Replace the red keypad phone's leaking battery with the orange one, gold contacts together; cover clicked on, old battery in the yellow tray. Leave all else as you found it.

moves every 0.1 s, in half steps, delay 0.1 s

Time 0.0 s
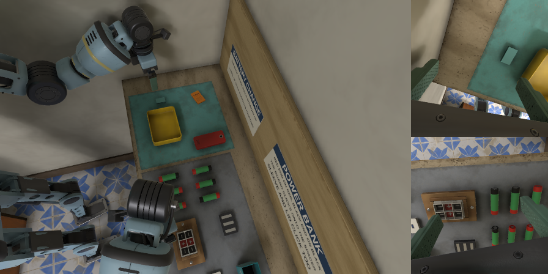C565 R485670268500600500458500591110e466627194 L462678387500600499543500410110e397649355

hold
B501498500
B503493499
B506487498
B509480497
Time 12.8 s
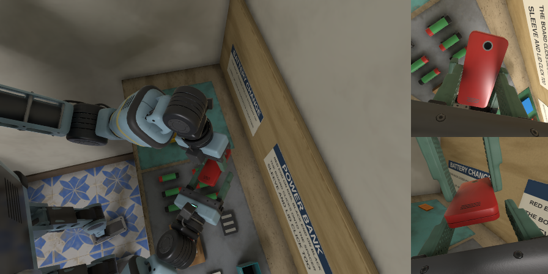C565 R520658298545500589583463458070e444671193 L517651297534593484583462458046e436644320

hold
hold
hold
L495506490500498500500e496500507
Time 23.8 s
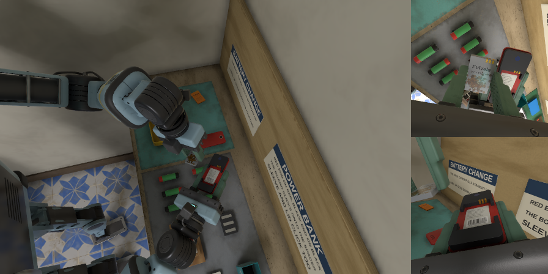C565 R520658298545500589583463458046e444671193 L501655308533593485583463459033e425644349

L450550572506502514500e447498561
L454556573510502520500e458486558
L457558575510502522500e462486547
L456562574510502522500
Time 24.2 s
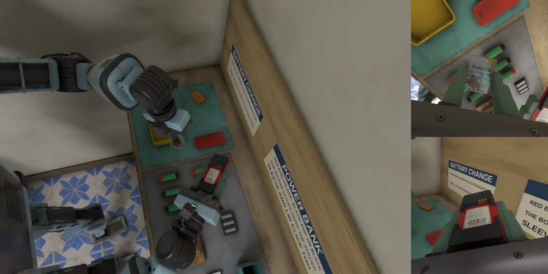C565 R520658298545500589583463458046e444671193 L492665322523597489586475456033e417643359

L456560574510502522500
L456560572512502523500
L459558571510502520500
L462556566511502518500
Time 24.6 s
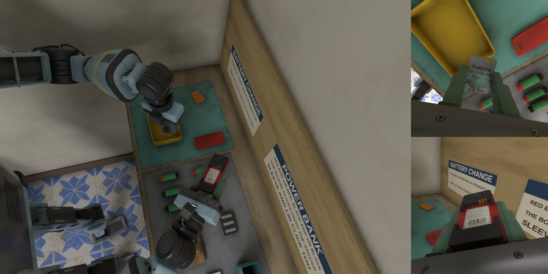C565 R520658298545500589583463458046e444671193 L482678338507600496588492453033e409642365

L471548552507500513500
L481538532
L491522514
hold
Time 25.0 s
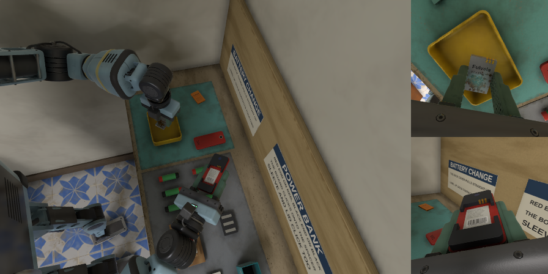C565 R520658298545500589583463458046e444671193 L477688347500600500588500453033e404642368

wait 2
L500500500
L500510500500500500508
L500528500
L500538500
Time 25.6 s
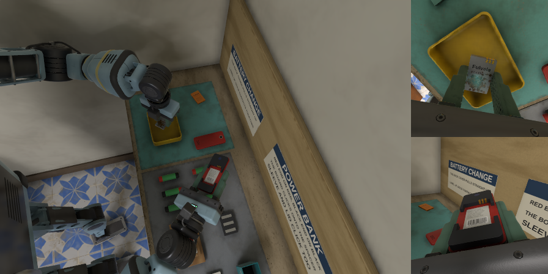C565 R520658298545500589583463458046e444670193 L477689347500600500588500453033e403643367

L500536500
L500528500
L500522500
L500514500
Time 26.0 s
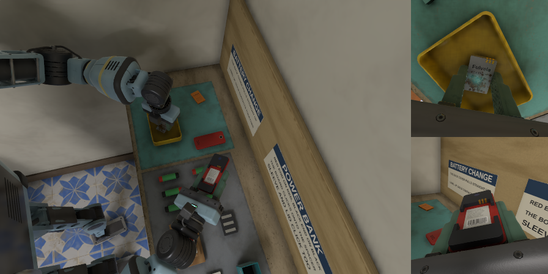C565 R520658298545500589583463458046e444671193 L477696347500600500588500453033e402645366

hold
hold
hold
L500500500500500500516
hold
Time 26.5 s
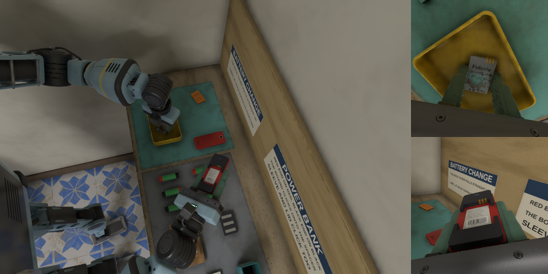C565 R520658298545500589583463458046e444671193 L477698347500600500588500453033e402645366

hold
hold
L500484500
L500458500
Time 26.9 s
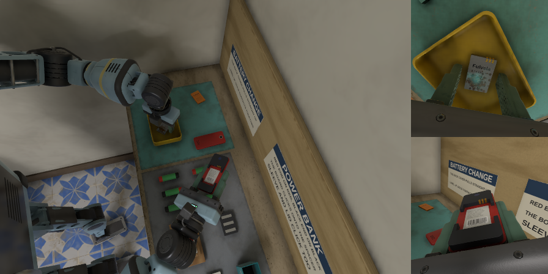C565 R520658298545500589583463458046e444671193 L477698347500600500588500453049e402645366

L508440509500492500500
L522440524500480500500e522476511
L540456546500462500500e534476506
L558478569500444500500
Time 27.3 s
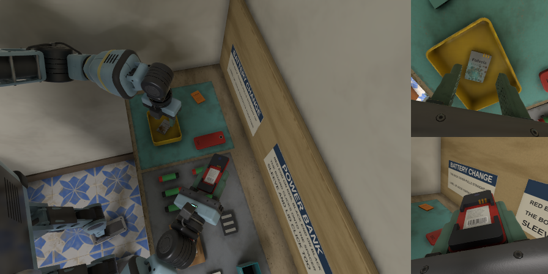C565 R520658298545500589583463458046e444670193 L479687350500600500591500459049e404642368

L568498578500432500500
L570506583501426498500
L567514580501426498500
L561522572500432500500
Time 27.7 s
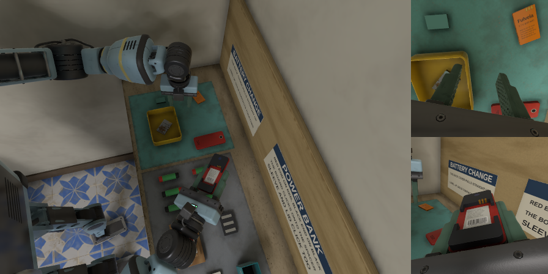C565 R520658298545500589583463458046e443671193 L493685365500600500600500505049e416638365

L553524563502438501500
L542522551503448499500
L532516537503462499500
L517508520503480499500
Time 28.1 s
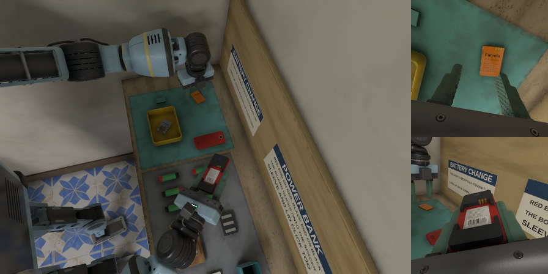C565 R520658298545500589583463458046e443671193 L504690379499600499587501549049e430629358

hold
L499502502
hold
L499506502500500500497
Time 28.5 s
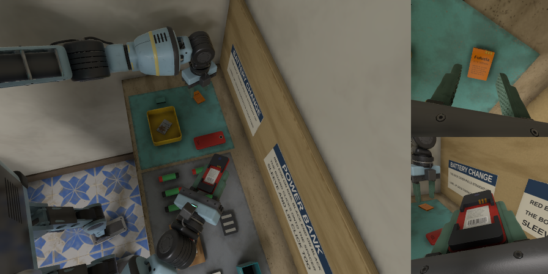C565 R520658298545500589583463458046e444671193 L506691381500600500583500556049e434626356

L500520500
L502530501
L502530501
L500526500
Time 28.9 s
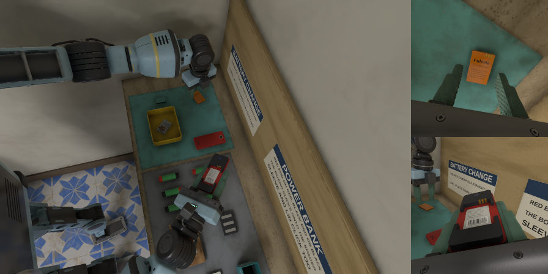C565 R520658298545500589583463458046e444671193 L506695381499600500583500557046e435626355

L500522500501500498500
L500518500
hold
hold
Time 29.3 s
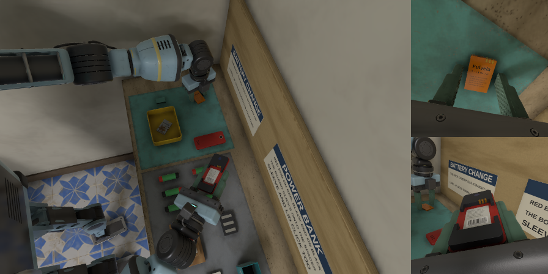C565 R520658298545500589583463458046e444671193 L506699381500600500583500556046e437626353

hold
hold
L500500500500500500460
L500500500500500500460
L500500500500500500460
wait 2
L500500500500500500460
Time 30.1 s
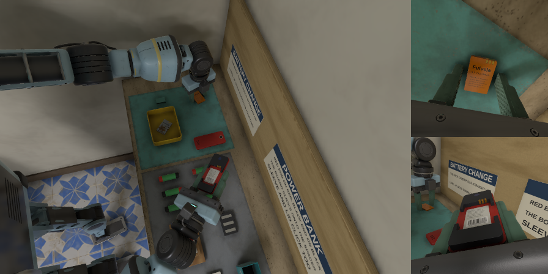C565 R520658298545500589583463458046e444671193 L506700381500600500583499556042e437626353

L500500500500500500490
L500500500500500500490
L500492500500500500490
L501470498
L501450492498504499500
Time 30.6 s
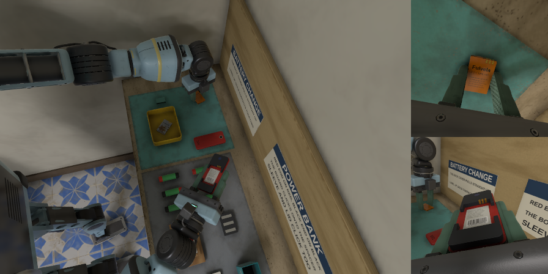C565 R520658298545500589583463458046e444671193 L506699381500600500583499556033e436626353

L503444471497514495500
L504448449499524491500e459526525
L502452427497534489500
L504450413496540486500
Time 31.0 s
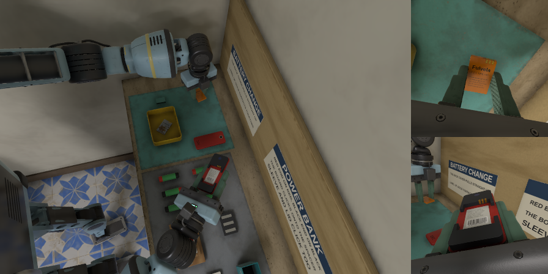C565 R520658298545500589583463458046e444671193 L507688375504600500588497548033e429631358

L504452407495544484500
L504450407495544484500
L504450407497542484500
L507450406497544484500
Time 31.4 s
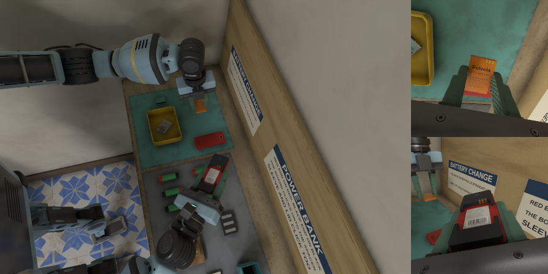C565 R520658298545500589583463458046e444671193 L507677356515599494597487519033e423636360

L507452406495544484500
L505452405495542484500e506502494
L503450404497542484500
L505448405497544484500
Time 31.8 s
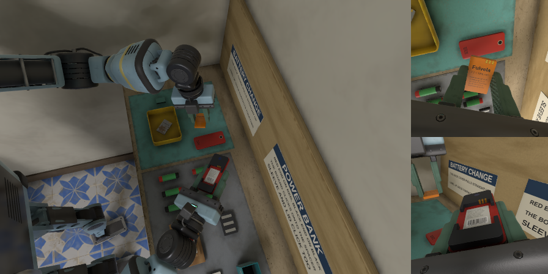C565 R520658298545500589583463458046e444671193 L508665333524596484595473485033e424638357

L506454408497542484500
L508460410496538486500
L511468413497522491500
L514476416
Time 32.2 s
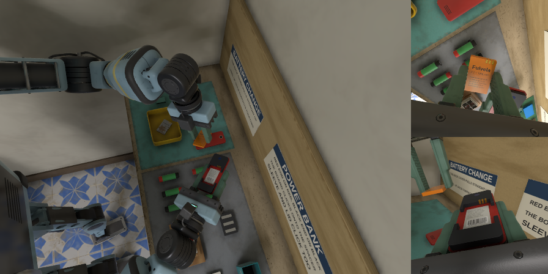C565 R520658298545500589583463458046e444671193 L509656314528592474583463459033e429637352

L516482417
L517484421
L512488435500500500500
L509492451
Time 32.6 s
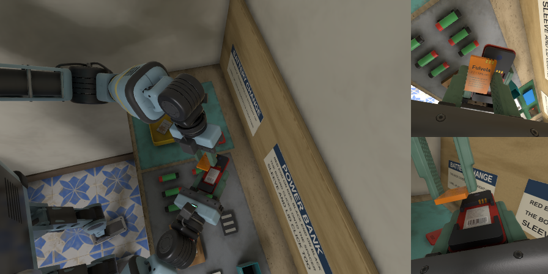C565 R520658298545500589583463458046e444671193 L512652298529592473583462459033e435636344

L505496477
L502498492
hold
hold
L502506501
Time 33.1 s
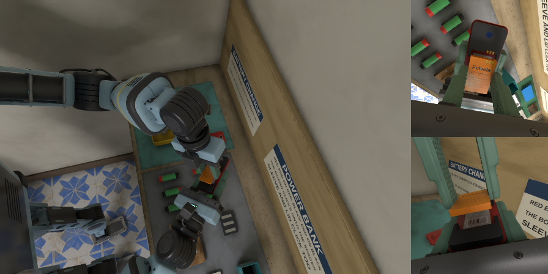C565 R520658298545500589583463458046e444671193 L513651292529592473583462459033e437636340

L504514499
L504516499
L504510499
L505506504
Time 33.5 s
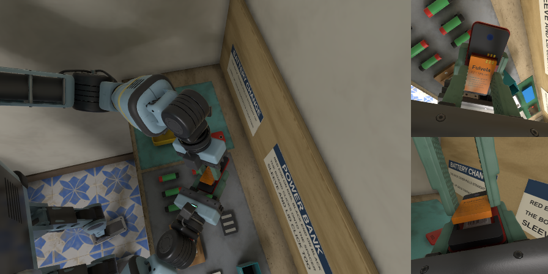C565 R520658298545500589583463458046e444671193 L514653291529592473583462459033e437636340

L505504506503500499500
L503502505510494495500e500494506
L503504503519490491500
R499498497 L503508499515492492500
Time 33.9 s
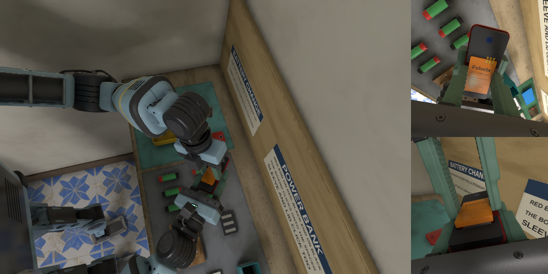C565 R520658298545500589583463458046e444671193 L515654292531592476583462459033e437636340

R499496497 L503512497
R496490501 L504514499503500499500
R495484503 L506516500
R492478504 L506520500
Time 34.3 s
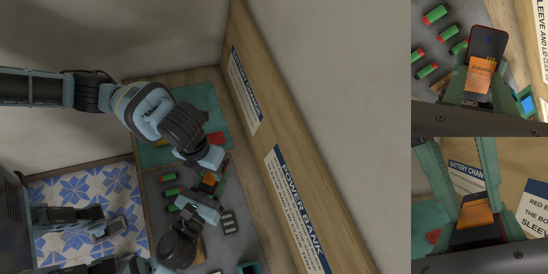C565 R520659298545501589583463459046e443671193 L515655291535592483583462459033e437636340

R492478504 L506520500
R492482504 L504516501
R494488505 L501510503
R497494503 L499504504
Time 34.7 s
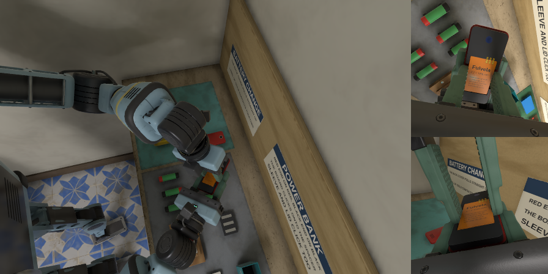C565 R520659298546502589583463458046e442671194 L516655291535592483583462459033e437636339

R498498499 L497500503
R501500498 L497498501
hold
hold
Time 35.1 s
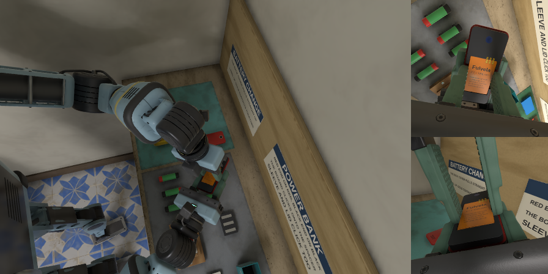C565 R520658298545501589583463458046e443671193 L515655292535592484583461459033e437636340

L499498502499500502531
hold
hold
hold
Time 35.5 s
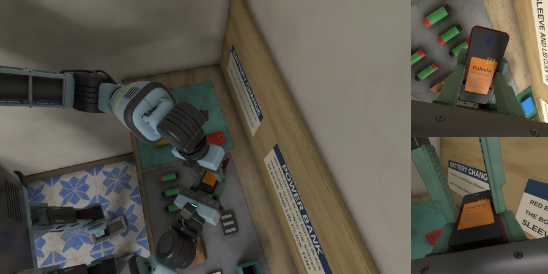C565 R520658298545500589583463458046e444671193 L515655292535592484583462459048e437636340

hold
hold
L494492505
L488480519
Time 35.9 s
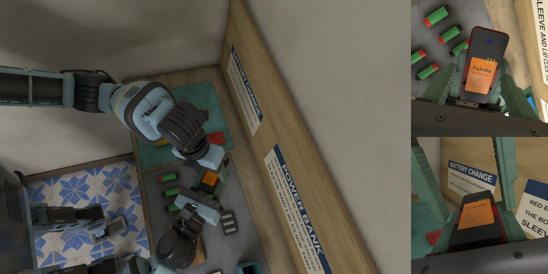C565 R520658298545500589583463458046e444670193 L515655292534593484583462459064e437636340

L482480545
L479496573
L481520593502502501500
L486536596501504503500
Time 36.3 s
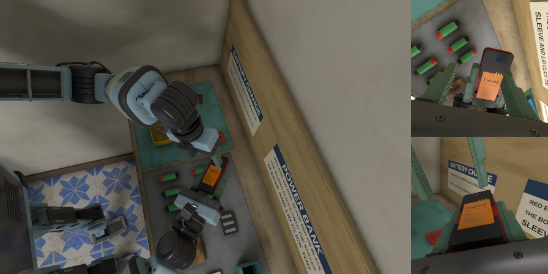C565 R520658298545500589583463458046e444670193 L511652304535592484583462459064e434636346

L492552586506518506500
L502566568515540513500
L510582556521556519500
L515588551523560520500
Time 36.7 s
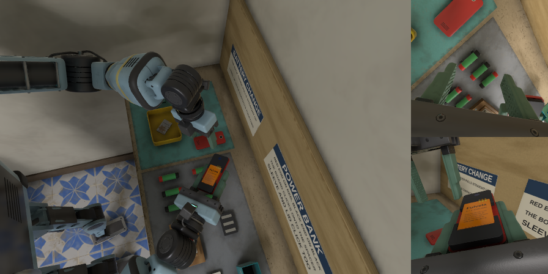C565 R520658298545500589583463458046e444670193 L511665321525596485575471440064e427636355

L515594551523560520500
L515590551521558519500
L513578546520550517500
L510560535515538513500
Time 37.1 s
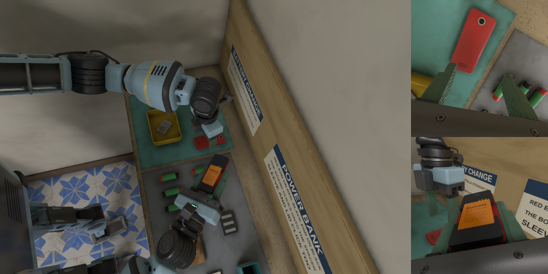C565 R520658298545500589583463458046e444671193 L514687333504600495541494409064e436630349

L508538521510524507500
L503516509506512502500
hold
hold
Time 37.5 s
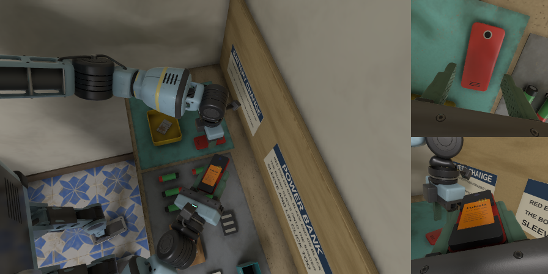C565 R520658298545500589583463458046e444670193 L515692335500600500530500404064e439629346

hold
L508518502500498500496
L513534504
L510536503500500500500
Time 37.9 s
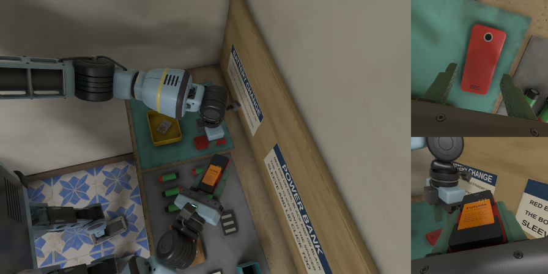C565 R520658298545500589583463458046e444670193 L516694336500600500530500405060e439629345

L506528502
L502516501
hold
hold
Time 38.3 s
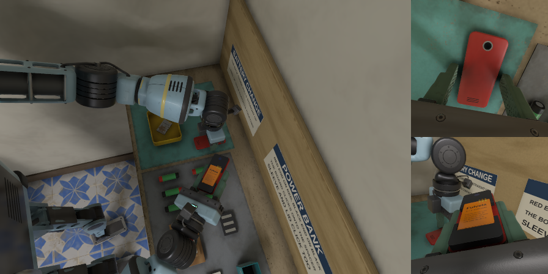C565 R520658298545500589583463458046e444671193 L517699336500600500530500405060e442629340

L497500501500500500460
L497500501500500500460
L500500500500500500460
L501500498500500500460
L501496498500500500490
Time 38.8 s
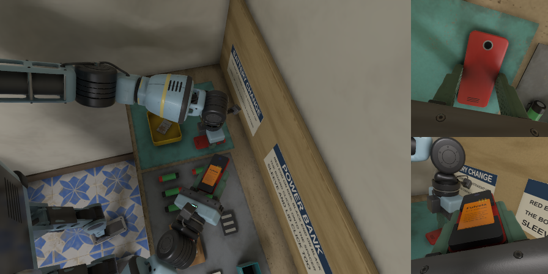C565 R520658298545500589583463458046e444670193 L517699336500600500530500405046e441629341

L500474500500500500490
L501448498498498499490e495486528
L497434489493486496500
L490432478486472491500
